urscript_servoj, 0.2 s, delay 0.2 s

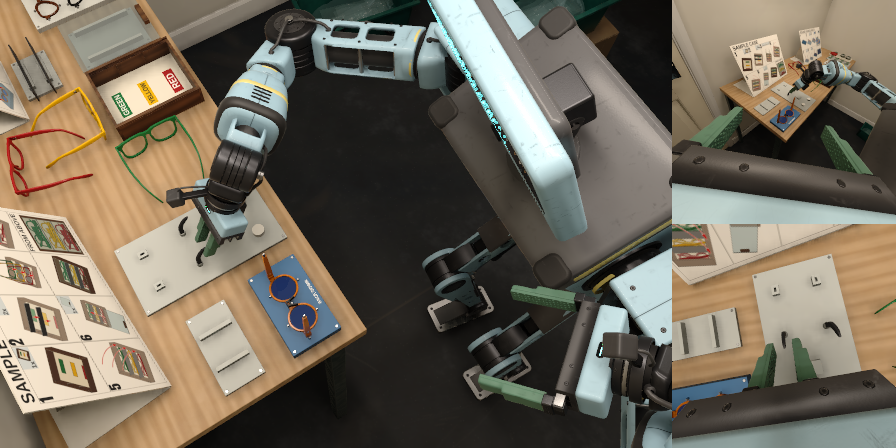R joints 112 45 -75 102 -117 80 48, 623 -225 73, 46 5 -89, 12 -99 0, 24. L joints 108 54 0 138 107 -94 32, 337 213 398, 59 -68 -42, -77 -63 -6, 110. Torso joints 320. Base. Camera 592 323 1122, -17 -41 -90, -90 43 -2
servoj([1.9518, 0.7937, -1.3031, 1.7833, -2.0353, 1.4026, 0.8454]) # right
rq_move(200) # right
servoj([1.8903, 0.9384, 0.0084, 2.4025, 1.8749, -1.6411, 0.5608]) # left
rq_move(0) # left
set_torso([0.320])
set_base([0.000, 0.000, 0.0000])

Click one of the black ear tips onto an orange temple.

servoj([1.9233, 0.7581, -1.3376, 1.7037, -2.0692, 1.3362, 0.8229]) # right
rq_move(210) # right
servoj([1.8966, 0.9381, 0.0057, 2.4006, 1.8759, -1.6419, 0.5623]) # left
set_base([0.000, 0.000, 0.0003])
